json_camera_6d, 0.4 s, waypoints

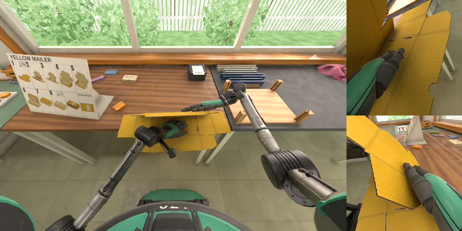R 139 32 573, -34 92 22, -91 -38 17, 31, tips 58 103 74, 27 144 96, 4 154 101, -17 143 100, -40 123 85. L -3 121 592, 5 56 83, -66 64 -40, 30, tips 55 -104 74, 27 -143 97, 4 -155 100, -17 -143 99, -40 -123 85. Base. Head 0 45. Camera 1300, 0 -62 -79
{"right": {"position": [0.139, 0.032, 0.573], "rotation": [-0.234, 0.143, -0.962, -0.912, -0.375, 0.166], "gripper": 0.031, "thumb": [0.058, 0.103, 0.074], "index": [0.027, 0.144, 0.096], "middle": [0.004, 0.154, 0.101], "ring": [-0.017, 0.143, 0.100], "little": [-0.040, 0.123, 0.085]}, "left": {"position": [-0.003, 0.121, 0.592], "rotation": [0.750, 0.525, -0.403, -0.660, 0.639, -0.396], "gripper": 0.030, "thumb": [0.055, -0.104, 0.074], "index": [0.027, -0.143, 0.097], "middle": [0.004, -0.155, 0.100], "ring": [-0.017, -0.143, 0.099], "little": [-0.040, -0.123, 0.085]}, "base": [0.000, 0.000, 0.000], "head": [-0.007, 0.793]}

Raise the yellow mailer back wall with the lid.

{"right": {"position": [0.139, 0.045, 0.583], "rotation": [-0.219, 0.243, -0.945, -0.927, -0.354, 0.124], "gripper": 0.029, "thumb": [0.055, 0.105, 0.074], "index": [0.027, 0.143, 0.097], "middle": [0.004, 0.153, 0.102], "ring": [-0.018, 0.145, 0.096], "little": [-0.040, 0.123, 0.084]}, "left": {"position": [-0.006, 0.133, 0.598], "rotation": [0.747, 0.521, -0.413, -0.665, 0.595, -0.451], "gripper": 0.015, "thumb": [0.055, -0.104, 0.075], "index": [0.027, -0.142, 0.099], "middle": [0.006, -0.136, 0.117], "ring": [-0.015, -0.136, 0.106], "little": [-0.040, -0.123, 0.085]}, "base": [0.000, 0.000, 0.000], "head": [-0.007, 0.793]}
